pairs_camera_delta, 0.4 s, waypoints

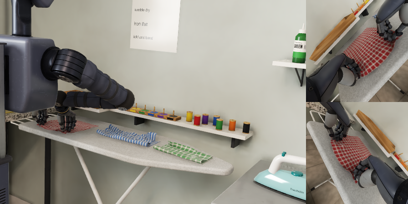R -444 140 1805, -6 96 28, 6 -28 96, 0, tips 16 48 119, 21 58 124, 4 58 123, -12 59 122, -28 61 109. L -588 111 1901, 0 97 26, -74 18 -65, 0, tips 16 -45 120, 21 -58 124, 4 -58 123, -13 -58 121, -28 -60 109. Base. Camera 1403, 7 -98 -19

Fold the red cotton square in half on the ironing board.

R: position x=-2 y=+1 z=+2 rotation rx=+0.4 ry=+0.0 rz=+0.2 thumb thumb_x=+3 thumb_y=+20 thumb_z=-10 index index_x=-1 index_y=-16 index_z=-6 middle middle_x=+0 middle_y=-7 middle_z=-2 ring ring_x=+0 ring_y=-3 ring_z=+0 little little_x=+1 little_y=-3 little_z=+0 | L: position x=+0 y=+1 z=+0 rotation rx=+0.1 ry=+0.0 rz=-0.2 thumb thumb_x=+3 thumb_y=-20 thumb_z=-10 index index_x=-1 index_y=+16 index_z=-5 middle middle_x=+0 middle_y=+6 middle_z=-1 ring ring_x=+0 ring_y=+3 ring_z=+0 little little_x=+0 little_y=+2 little_z=+0 | base forward=+0 left=+0 turn_left=+0.0
